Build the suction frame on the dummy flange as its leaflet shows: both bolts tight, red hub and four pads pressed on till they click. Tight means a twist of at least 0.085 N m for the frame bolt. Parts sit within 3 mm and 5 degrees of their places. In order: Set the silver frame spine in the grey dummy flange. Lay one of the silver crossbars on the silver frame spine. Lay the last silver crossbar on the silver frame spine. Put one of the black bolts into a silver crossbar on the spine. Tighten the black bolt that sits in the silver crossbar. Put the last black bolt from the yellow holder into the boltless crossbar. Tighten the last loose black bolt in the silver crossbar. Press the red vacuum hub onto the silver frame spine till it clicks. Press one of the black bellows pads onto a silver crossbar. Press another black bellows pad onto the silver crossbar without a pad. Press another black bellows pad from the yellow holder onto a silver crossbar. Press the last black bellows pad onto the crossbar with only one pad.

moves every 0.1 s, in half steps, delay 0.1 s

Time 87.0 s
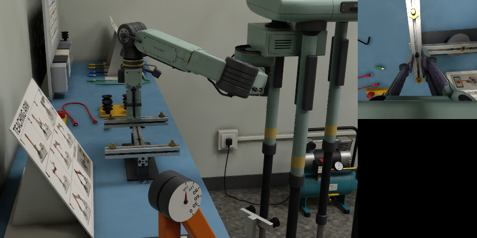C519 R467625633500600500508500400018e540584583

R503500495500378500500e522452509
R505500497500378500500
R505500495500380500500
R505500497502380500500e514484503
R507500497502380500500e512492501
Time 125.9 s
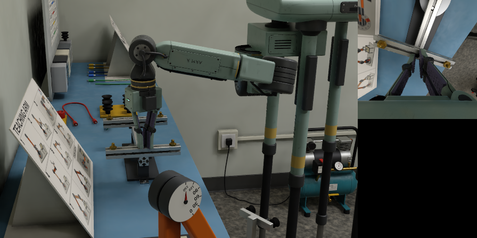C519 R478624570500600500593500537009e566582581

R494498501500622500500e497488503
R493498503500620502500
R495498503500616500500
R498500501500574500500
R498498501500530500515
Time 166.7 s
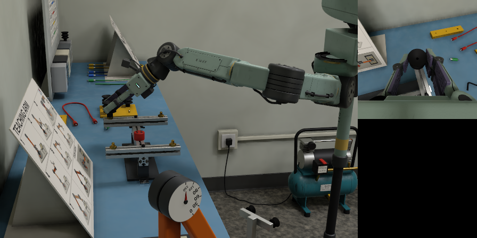C519 R449618630424564508510501599039e568584570

R500502500
hold
hold
hold
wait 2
R500464500
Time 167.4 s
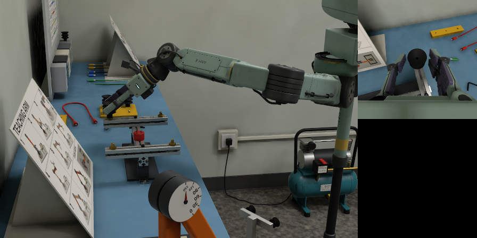C519 R449619630424564508510500599056e568584570

R501430506
R501424537500502502500
R501452572
R501486599500502500500
R502508605498502500500
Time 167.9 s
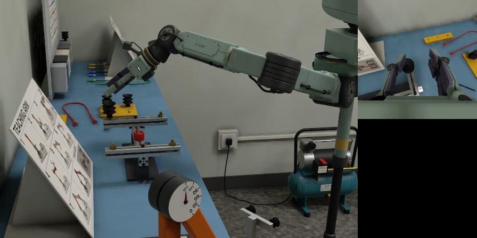C519 R449606639424564509511500599056e565578574

R505520610500504500500
R504520612500504500500
R505520610500504500500
R505518610500504500500
R505520610
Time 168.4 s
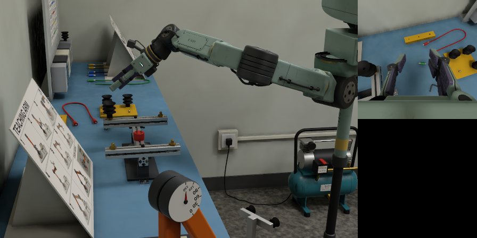C519 R450610668424564510514501599056e553577588

R505520610500504500500e458498572
R503520608
R503518608502504500500
R505518610
R504520612500504500500
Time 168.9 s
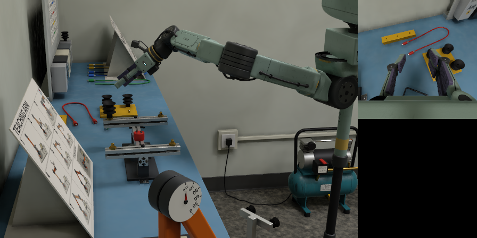C519 R451616696425564513517500599056e543577607

R506520612
R505522610500504500500
R504524604502504500500
R504528597502506500500
R503530575
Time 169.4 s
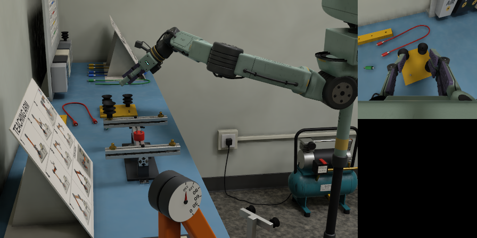C519 R453621724425565515520500598056e536581630

R502530552500504502500
R502528527500504502500
R501524513500504500500
hold
R500504502
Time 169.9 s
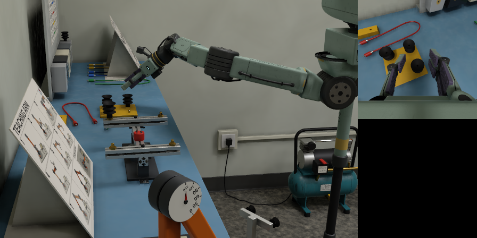C519 R453628734426564517523500597056e534586640

hold
hold
R500522498
R500542498
R500552498
R500544500
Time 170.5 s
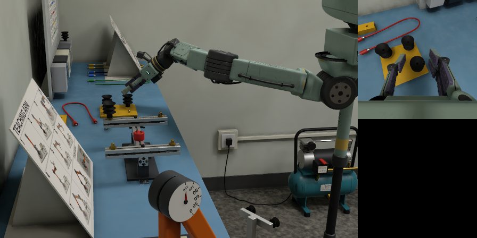C519 R453634734426564518523500597056e534589640

R500536500e498512501
R500528500
R500518500
R502514500
R500508500
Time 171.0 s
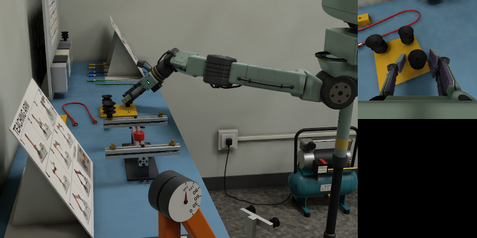C519 R453641734425564518523500597056e533592640

hold
hold
R500500500500500500472
hold
hold
hold
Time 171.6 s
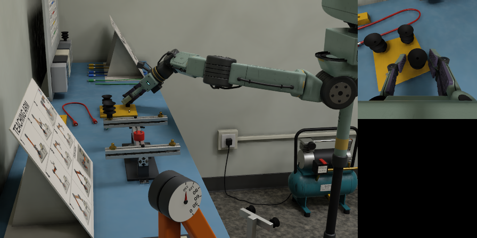C519 R453642734426564518523500597053e533593640

hold
hold
hold
hold
R500486500
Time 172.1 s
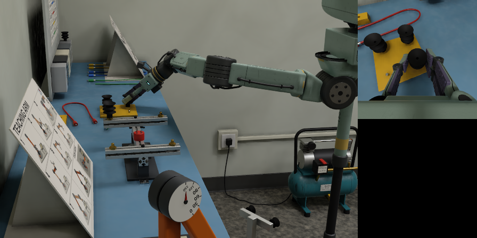C519 R453642734426564518523500597039e533593640

R500472500
R500454500
R500446500
R500448500
R500458500
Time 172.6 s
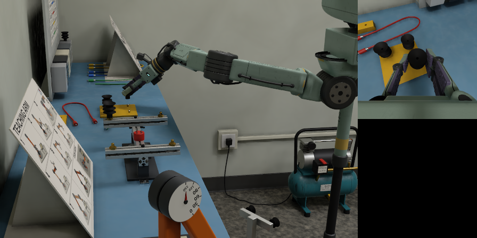C519 R453633734426564518523500597039e534589640

R500476500
R500492500
hold
R500500500
R501496494
R507472471
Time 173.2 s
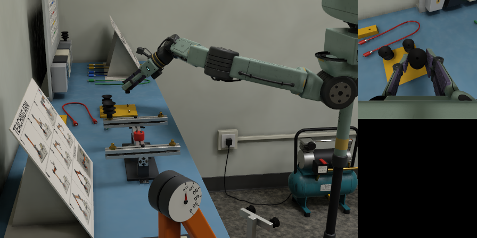C519 R453628734426564518523500597039e534586640

R511448443500498500500
R518450416500496500500
R521472402500494498500e521468410
R521488394
R523492394500496500500
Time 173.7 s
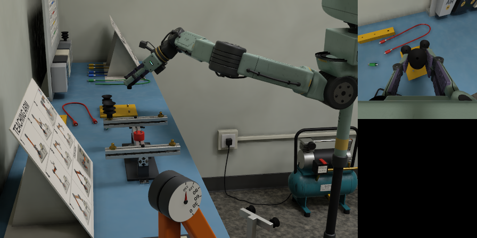C519 R457619716425564516520500598039e537580625

R524492391498494500500
R523492393499494498500
R522494390499494498500
R520494392500494500500e540518411
R518494389500494500500e544526410
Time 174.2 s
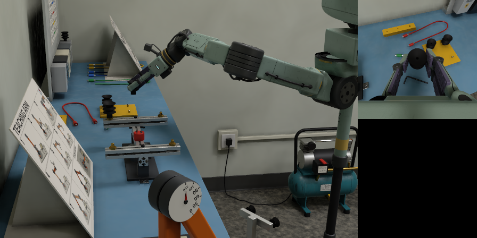C519 R463617688424564512516501599039e546576601

R515492393500496498500e548520417
R513492392500496498500e555506425
R509492391500494500500
R507494391
R505494390498496500500
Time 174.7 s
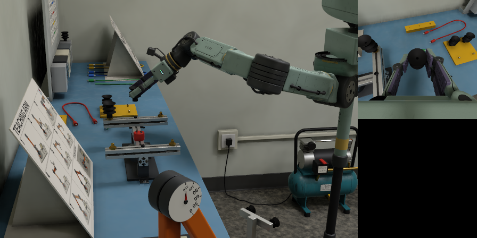C519 R466615660424564509512500599039e559580579

R502492387498496500500
R499492393500496498500
R495492390500496500500
R495492390500496500500
R493492391500496500500
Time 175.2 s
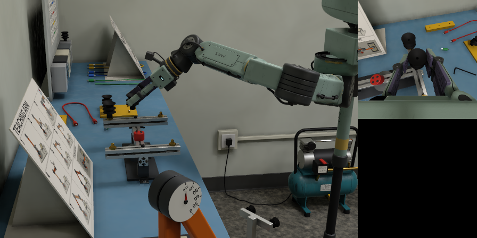C519 R466613632424564507509500600039e575583565

R489492390500496500500e550508473
R486492394500496500500
R485492390
R487492392500496500500
R485494392
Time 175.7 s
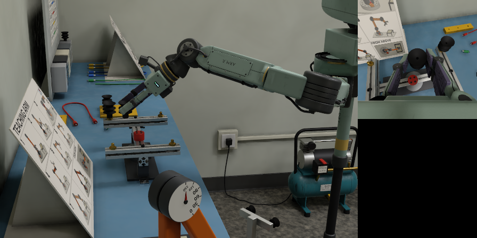C519 R463611603424565505506500600039e587587558

R484492393500496502500
R485494392
R487498400498496500500
R489506415500494500500
R492512437500492500500
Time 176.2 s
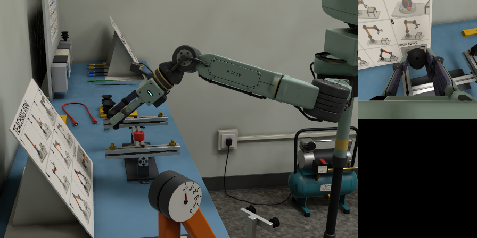C519 R459610577424565502503500600039e592591555

R494514457
R495514476498494501500
R498516489
R501514496500496500500
R500510498
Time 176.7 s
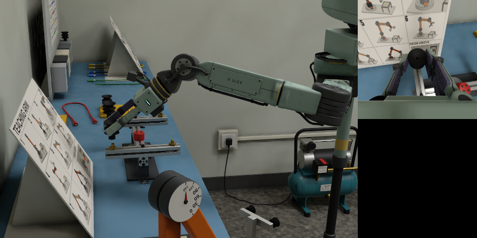C519 R458614568423564498499501600039e593593554

R500506500
hold
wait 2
R500500498
R499502498
R499504498
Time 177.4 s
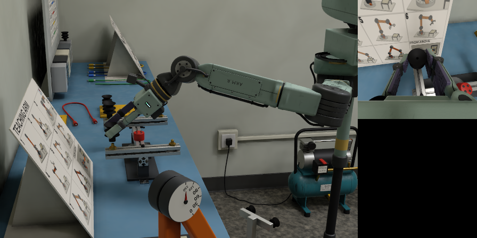C519 R458615568423564498498500600039e593594554

R500504500
R500506500
R500508500
R500510500
R500510500
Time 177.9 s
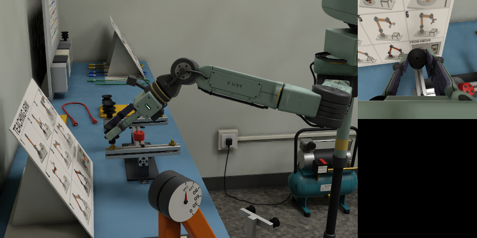C519 R458616568423564498498500600039e593595554

R500510500
hold
hold
R500508500
R500516500
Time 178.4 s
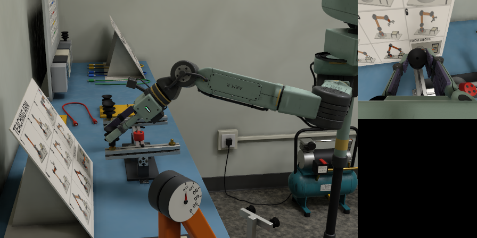C519 R458618568423564498498500600039e593595554

R500516500
hold
R500500500
R500494500
R500490500
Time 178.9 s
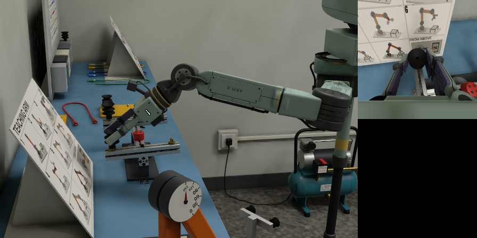C519 R458620568423564498498500600039e593596554

R500488500
hold
R499492498500498500500
R499494498
hold
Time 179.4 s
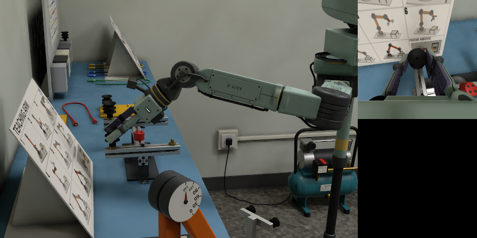C519 R458618568424565498498501600039e593596554

hold
R499498498
R499502498500498502517
hold
hold
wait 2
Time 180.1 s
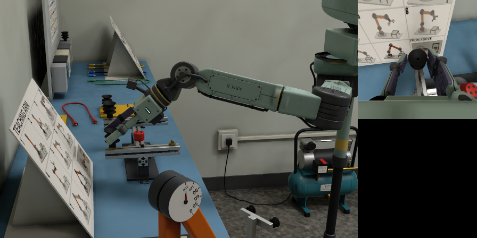C519 R458619568423564498498501600053e593596554

hold
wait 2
R500464502
R500430508
R503420538500502500500
R504446569
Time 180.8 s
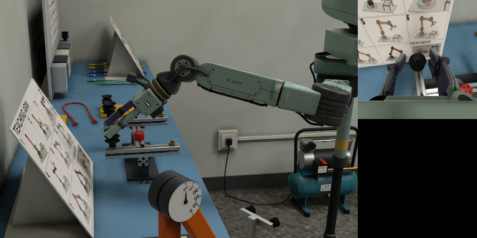C519 R458612568423564497497501600056e592592555

R504474596500502500500
R504496606500502500500
R504508612
R506510614502504499500
R506510614
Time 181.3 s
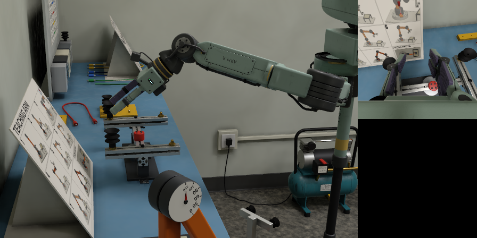C519 R459605591423564498499501600056e588585558

R504508612500504500500
R501508615
R498508611500504500500
R494508612
R492508611
